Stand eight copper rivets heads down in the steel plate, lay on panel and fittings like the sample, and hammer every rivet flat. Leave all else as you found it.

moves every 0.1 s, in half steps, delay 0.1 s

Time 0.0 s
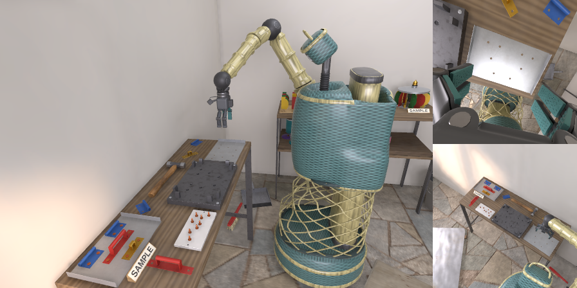C524 R503619580500600500526500596112e579510658

hold
R500498500
R500494500e500494500
R501486499e500486500
R501478499e500478500
R500472500e500472500
R500466500e499464499
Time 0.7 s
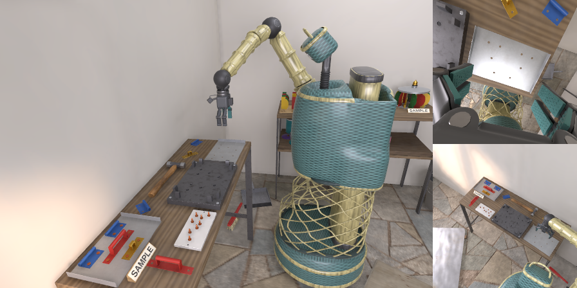C524 R503616580500600500526500596112e579507658

R500460500e499458499
R501456499e500456500
R500450500e503456500
R500446500e504456501
R500454500e501458501
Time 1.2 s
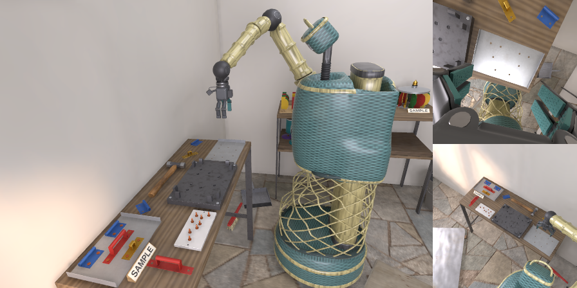C524 R503605580500600500526500596112e579496658

R499456499e500458500
R499458499e500458500
R501458499e500458500
R501460499e500458500
R500460500e500458500
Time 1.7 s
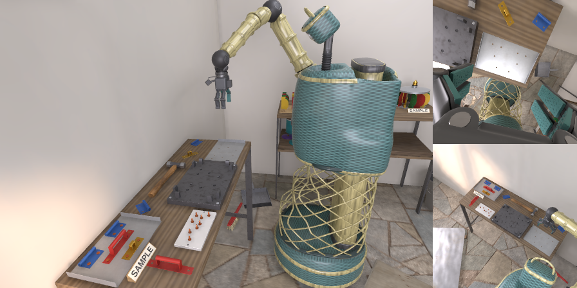C524 R503593580500600500526500596112e580485658

R500456500e500458500
R500458500e500458500
R500460500e499458499
R500458500e500458500
R500458500e500458500
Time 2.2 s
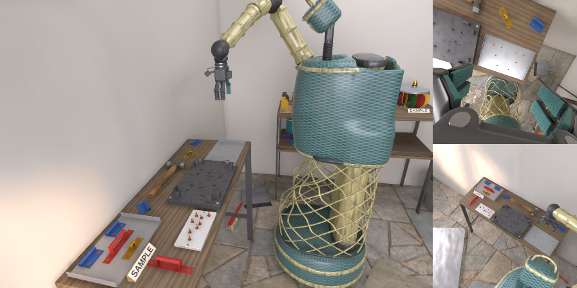C524 R503582580500600500526500596112e579474658

R501458499e500458500
R501456499e500458500
R500456500e500458500
R500460500e500458500
R500460500e499458499
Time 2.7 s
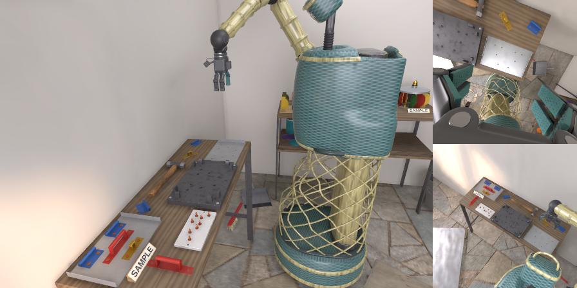C524 R503570580500600500526500596112e580463658

R499456499e500456500
R499458499e499458499
R501458499e500458500
R500458500e500458500
R500456500e501458501
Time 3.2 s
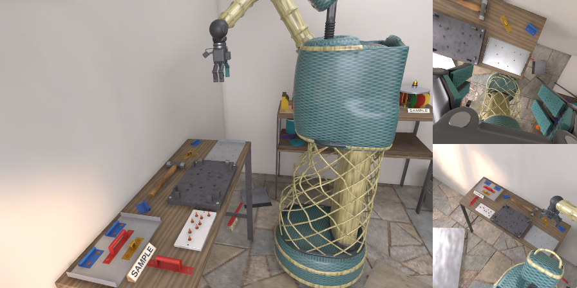C524 R503559580500600500526500596112e579451658

R500460500e500458500
R501458499e500458500
R501458499e500458500
R500458500e500458500
R500456500e500456500
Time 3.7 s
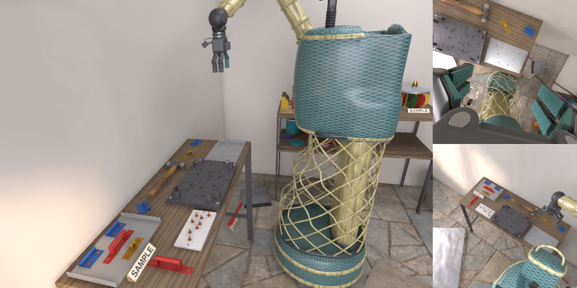C524 R503548580500600500526500596112e579440658

R500456500e500456500
R500456500e500456500
R500456500e500456500
R500458500e500458500
R501458499e500458500
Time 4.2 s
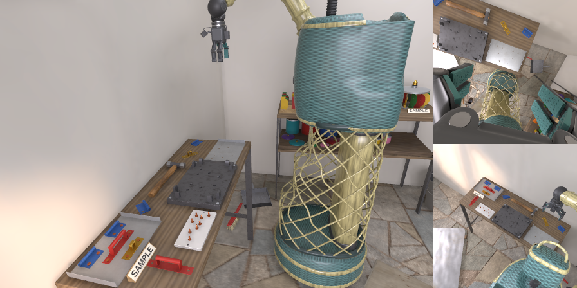C524 R503536580500600500526500596112e580428658

R501460499e500458500
R500462500e499458499
R500468500e496460499
R500472500e496466499
R500480500e497476500
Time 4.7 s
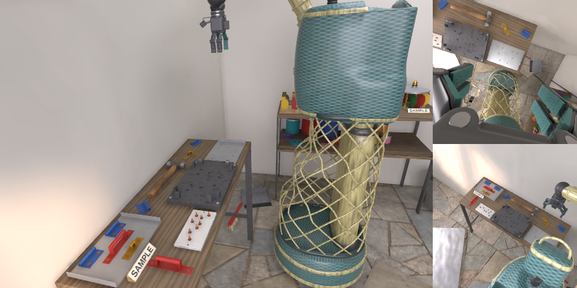C524 R503526580500600500526501596112e579417658

R500488500e500488500
hold
hold
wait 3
R500502500
R499508501e490506505
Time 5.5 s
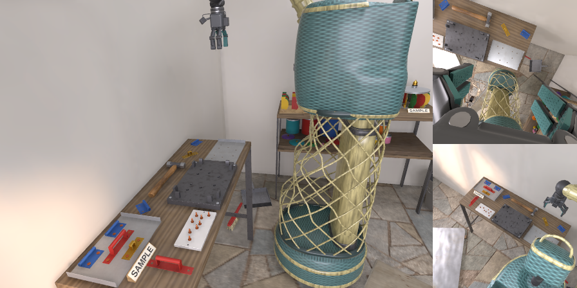C524 R503523580500600500526500596112e579414658

R497514503501500499500e482512511
R495520506500500497500e477516514
R493526507500500497500e475520516
R494532510500500497500e470524519
R494538510500500497500e465530525
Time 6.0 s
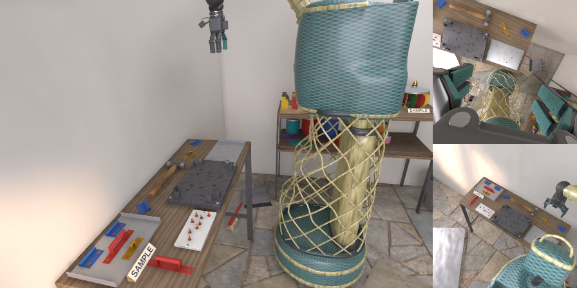C524 R502527581501600500526500596112e574417661

R492544512500500497500e461534527
R491550513501500496500e456540528
R492554515501500496500e454546531
R494560513501502496500e451552534
R494562513498502496500e451556534
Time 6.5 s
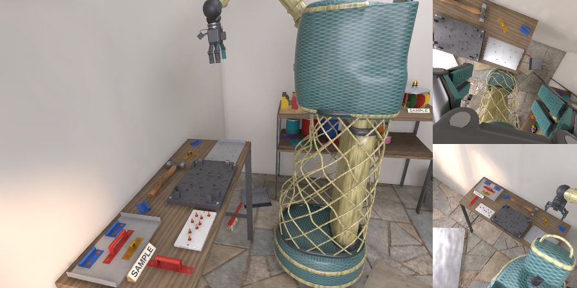C524 R500540585505600500526498596112e563427668

R494566513498502496500e451560537
R495570514498500496500e451564537
R497572513500500497500e453568536
R498572511500502497500e455572535
R502572510498502496500e458574535
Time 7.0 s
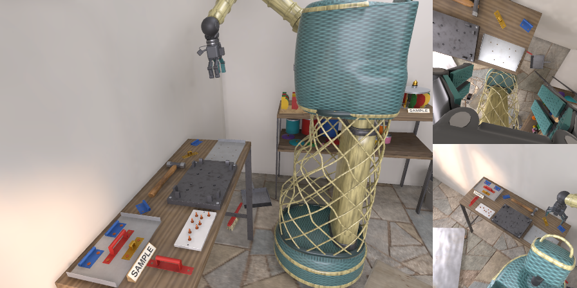C524 R498558589509600500527498596112e550444678

R504574511498502496500e461576535
R505576510498502496500e464578535
R506574508e467578535
R507570507499502499500e471576533
R510568506497504497500e475576531
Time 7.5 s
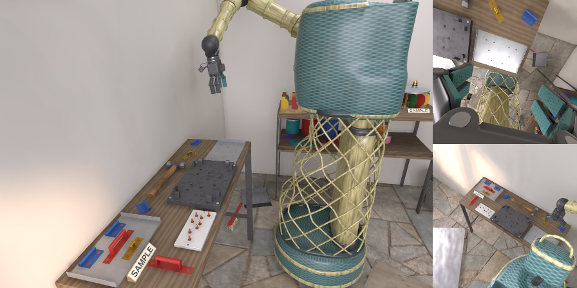C524 R499578591513599498529498596112e540464687

R510566506497504497500e479574527
R510562506499504499500e483568525
R510558504499504499500e486566522
R511552502e489562522
R511546502499502499500e491556519
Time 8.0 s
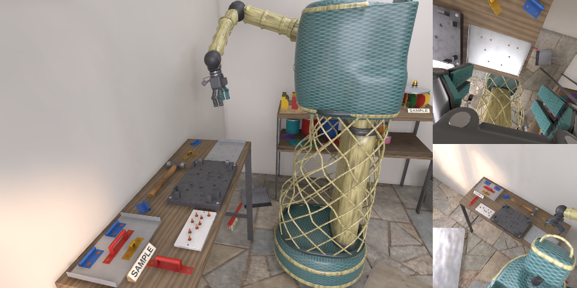C524 R501595593515599496532499595112e534483694

R511542502499502499500e494544516
R510536501499502499500e495542514
R508530499499502499500e495538509
R507524501e498528509
R506516500e499520507
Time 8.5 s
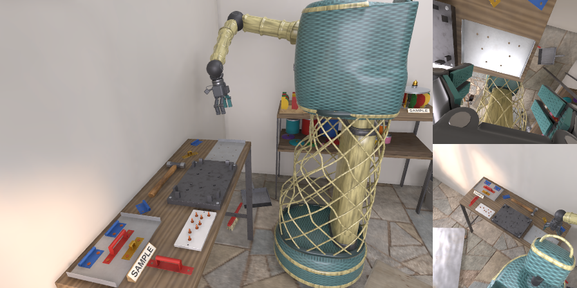C524 R504606594516599494534500594112e532496698

R504508498
hold
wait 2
R500500500
B500500501
R500500500500502500500 B501500506
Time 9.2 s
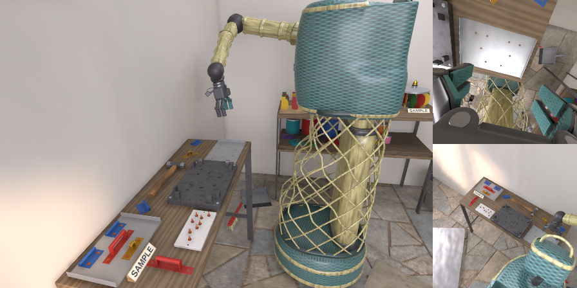C524 R505609594516599494534500594112e532499698

B502500513
R499500499500500500500 B504500521
B505500529
R500500497 B506500536
B507500543
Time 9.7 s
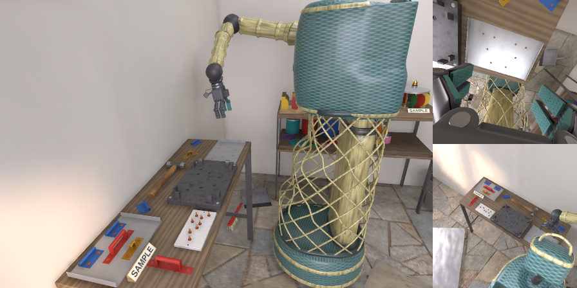C524 R502609586516599495529500596112e523499692

B508500550
R500500497 B509501556
B510501562
B511501566
B512501572
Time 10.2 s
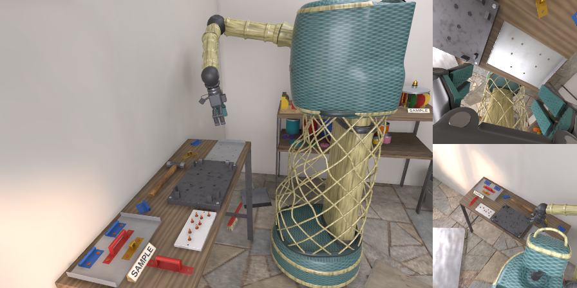C524 R498609559517599498510500599112e499499668

R500500497 B513501575
B514501579
B514501582
B514501584
B514501584
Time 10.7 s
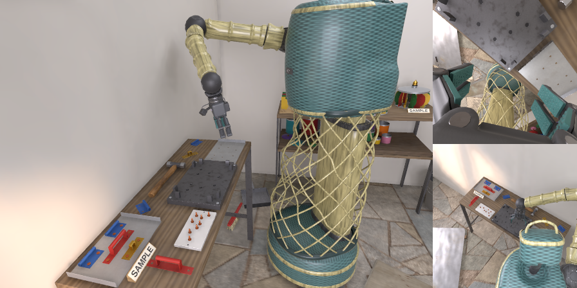C524 R502609519517599503482500598112e471499623

B514501585
B514501584
B514501583
B514501582
B513501580
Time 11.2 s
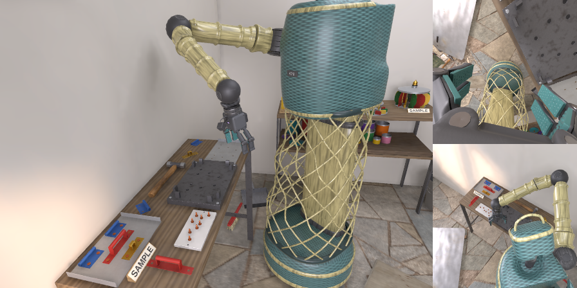C524 R518609479515598508452500588112e457499569

B512501575
R501498501 B512501572
B512501567
B510501561
B509501557
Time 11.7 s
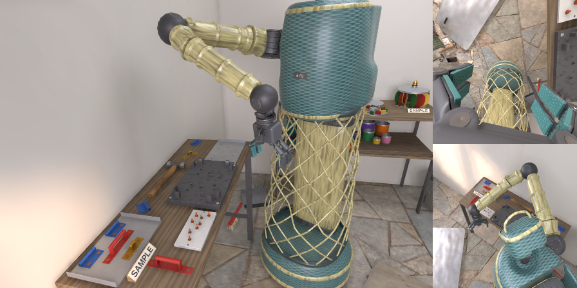C524 R542609449512599512430500571112e459499519

B508501550
R500498503 B508501543
B506501536
B505501529
R499500501 B504501521
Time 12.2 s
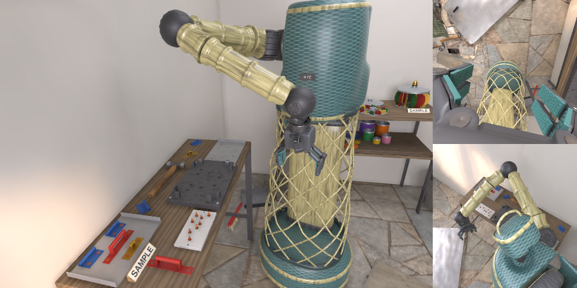C524 R562609434510599514418500558112e467499487

B502501514
B501501507
B504501506
B511501511
B519501520
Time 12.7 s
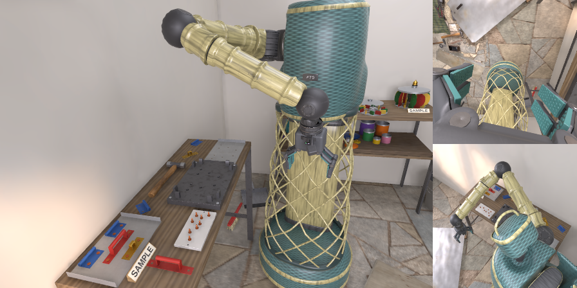C524 R567608431509599514415500553112e471499478

B528501528
B536501534
B544502542
R501500499 B549502550
B555503556
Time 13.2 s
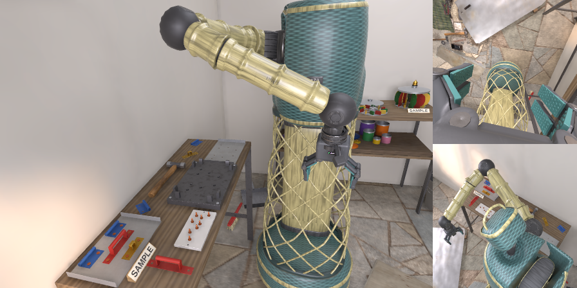C524 R578608411507599515409500542112e475499446

B559503562
B562504565
B563504567
R503500500 B564504566
B562504565
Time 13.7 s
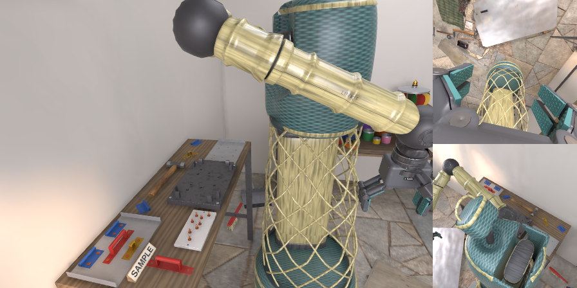C524 R604609376504599517402500520112e496499387

B561504564
B558503560
B553503555
B547503550
B541502542
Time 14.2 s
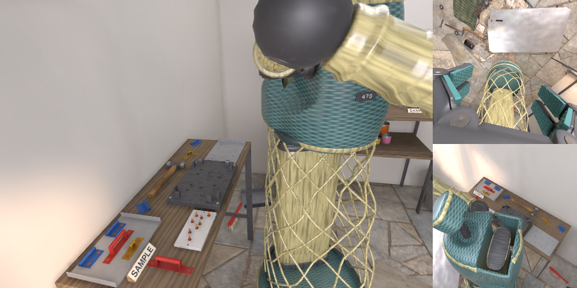C524 R637609348499598517400500496112e529499334

B534501534
R497498503 B525501526
B517501517
R496496504 B509501508
B502501500
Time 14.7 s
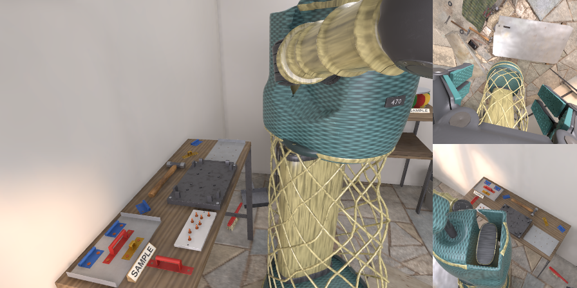C524 R656609338497598517401500484112e551499310

B499501495
B499501491
B499501485
B499501477
R497500500 B499501471
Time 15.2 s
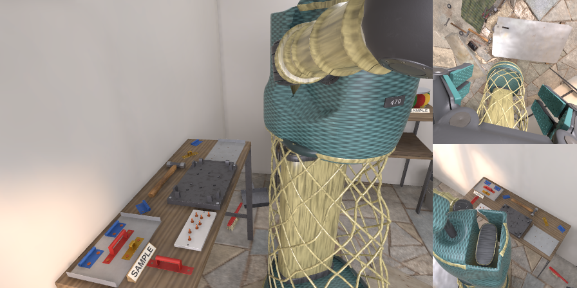C524 R652609336498599517401500487112e546499311

B499501465
B500501459
B500501454
B499501449
B499501443
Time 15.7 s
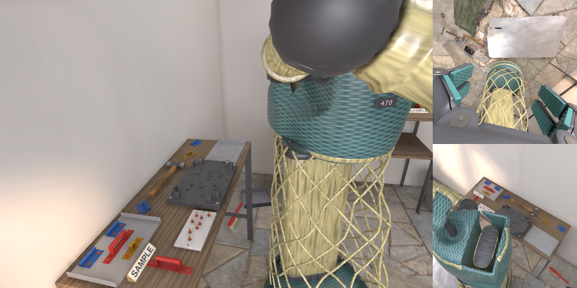C524 R633609331500599517400500501112e525499321

R497498503 B500501440
B500501435
B500501431
R500500500 B500501426
B500501423
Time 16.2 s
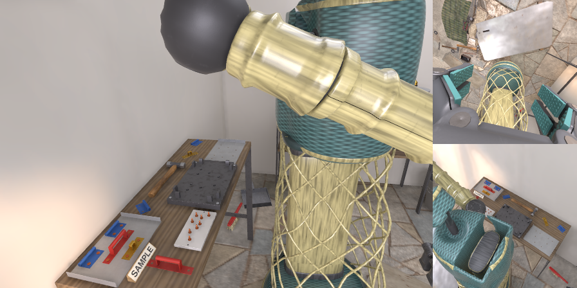C524 R600609329504599517403500524112e493499344

B500501420
B500501418
B500501416
B500501415
B500501413
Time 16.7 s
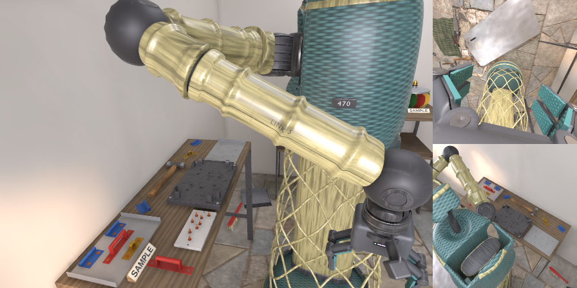C524 R560609337509599515414500551112e462499383

B500502413
B499502413
B499502413
B499502415
B500502415
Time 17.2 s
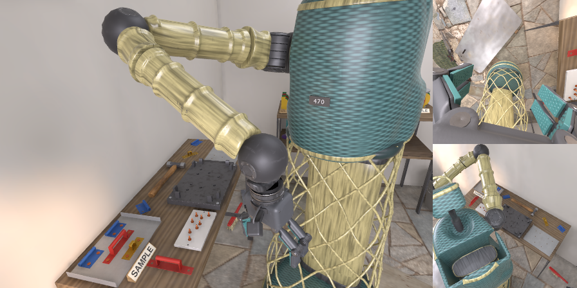C524 R520609359513599511435500576112e442499434

B500502415
B500502416
B499502419
B499502422
B500502425
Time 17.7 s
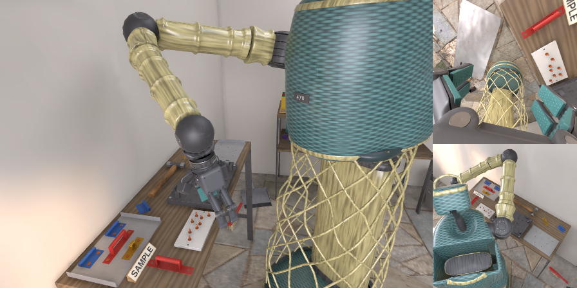C524 R490609391516599506461500592112e439499486

B500502429
B500502432
B500502435
B501502441
B501502445
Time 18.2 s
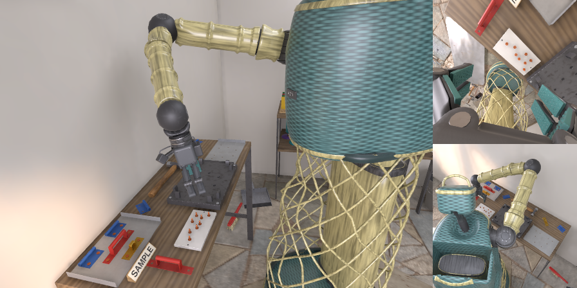C524 R475609424517599502487500599112e450499530

B501502449
R500500497 B501502453
B501503459
B501503465
R500500497 B502503471
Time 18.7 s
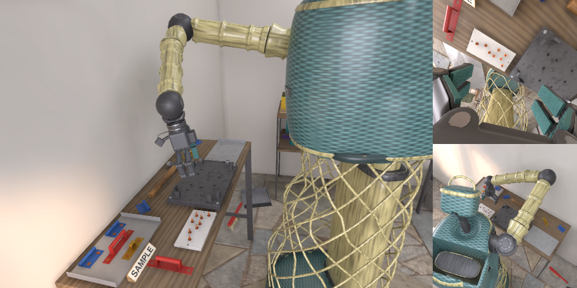C524 R469609449517599499505500600112e464499557

B502503476
B501503481
B501503487
R501498499
hold
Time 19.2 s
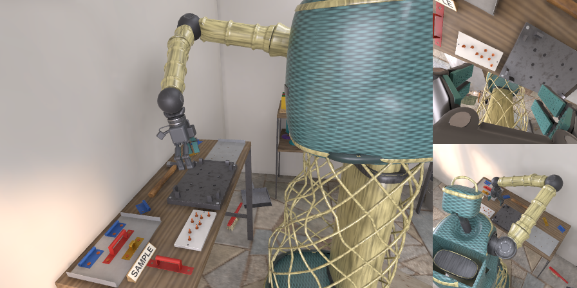C524 R468609460517599497513500599112e472499568

hold
R501500499
hold
hold
hold
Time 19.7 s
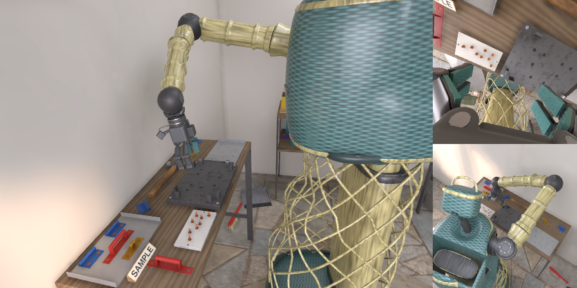C524 R468609460517599498514500599112e472498568

R496522489500496503460 B500500500
R494546476499492507460
R492566466501488511460e478534449
R489578458502486513460e475544441
R489584458499484513460e478542435
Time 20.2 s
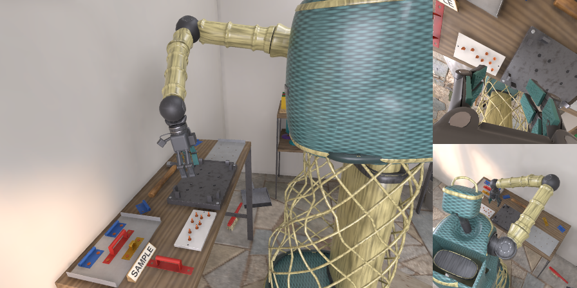C524 R466617456513599498508501600069e469502562

R489586458499484513460e479542433
R492580464499488513482e484546440
R492578469501490511500e487546448
R494568479501492508500e491544462
R496558486
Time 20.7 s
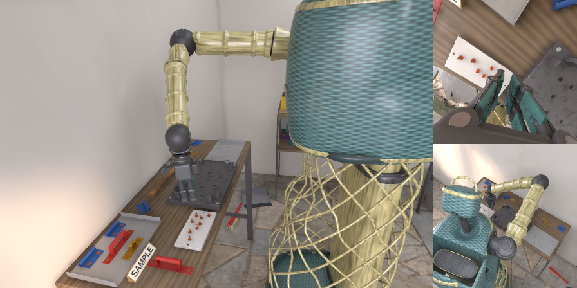C524 R464639446503600500496500600015e464515545

R498548493499498504500
R501538499
R501520501
hold
hold
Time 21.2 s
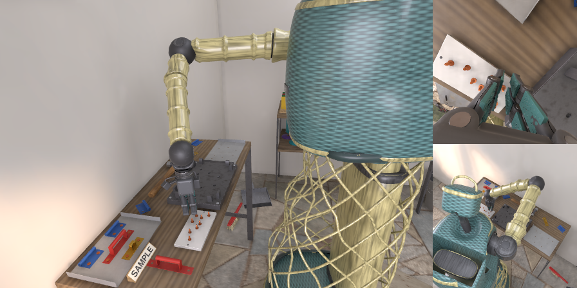C524 R463651444500600500494500600015e463522540

hold
hold
R500512500
R499522501
R499524501
R499518501
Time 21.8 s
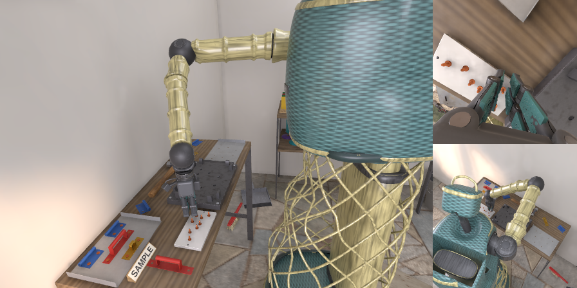C524 R463653444500600500494500600015e463523540

R500512500
R501504499
hold
hold
R500498500500500500485
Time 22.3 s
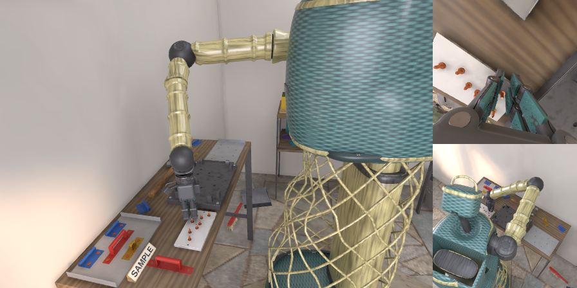C524 R463656444500600500494500600015e462525539

hold
hold
hold
R503496500
R503476503
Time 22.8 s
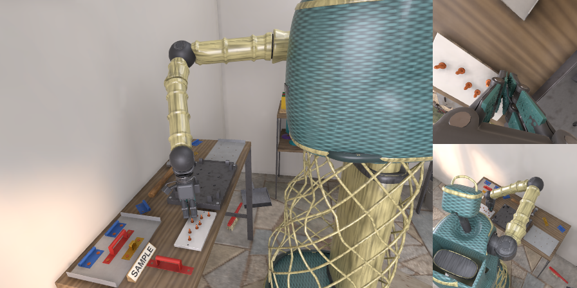C524 R463656444500600500494500600005e462524539

R504452511e503468527
R512440535e507458549
R522444560e511452566
R530462577e516462576
R535480590500500497500
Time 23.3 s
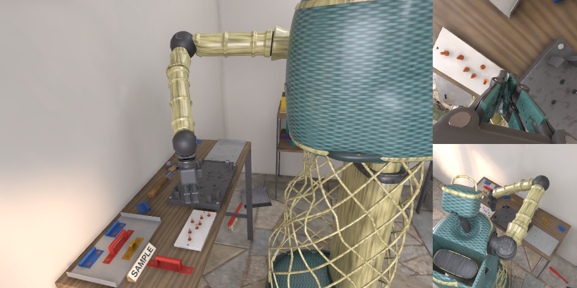C524 R466643453499600500494500600005e464516548

R537494594
R535496593e523478579
R537502588e524490575
R533506580e526498571
R527514566
